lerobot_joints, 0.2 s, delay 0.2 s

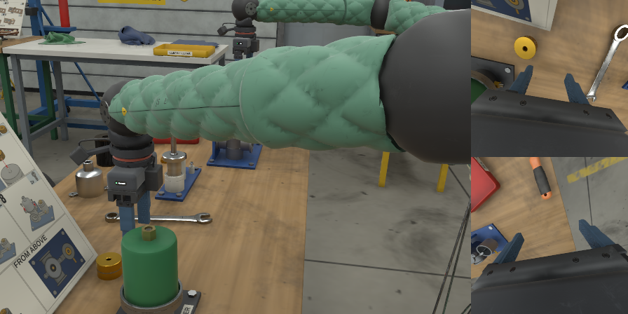R joints 98 56 -95 95 -85 91 -140, 821 -378 162, 0 0 -100, 0 -100 0, 110. L joints 111 63 -122 101 97 -76 43, 761 467 61, 0 0 -100, 15 -99 0, 63. Torso joints 564. Camera 399 1098 467, 27 -89 -36, -95 -30 2
{"right_j1.pos": 98.5, "right_j2.pos": 55.5, "right_j3.pos": -94.8, "right_j4.pos": 95.3, "right_j5.pos": -85.4, "right_j6.pos": 91.4, "right_j7.pos": -140.3, "right_grip.pos": 100, "left_j1.pos": 111.2, "left_j2.pos": 63.2, "left_j3.pos": -121.7, "left_j4.pos": 101.2, "left_j5.pos": 96.7, "left_j6.pos": -75.5, "left_j7.pos": 43.4, "left_grip.pos": 58, "t1.pos": 564.0}

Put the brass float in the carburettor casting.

{"right_j1.pos": 98.5, "right_j2.pos": 55.5, "right_j3.pos": -94.8, "right_j4.pos": 95.4, "right_j5.pos": -85.4, "right_j6.pos": 91.4, "right_j7.pos": -140.3, "right_grip.pos": 100, "left_j1.pos": 110.3, "left_j2.pos": 63.8, "left_j3.pos": -122.4, "left_j4.pos": 95.6, "left_j5.pos": 97.5, "left_j6.pos": -75.0, "left_j7.pos": 49.3, "left_grip.pos": 58, "t1.pos": 564.2}
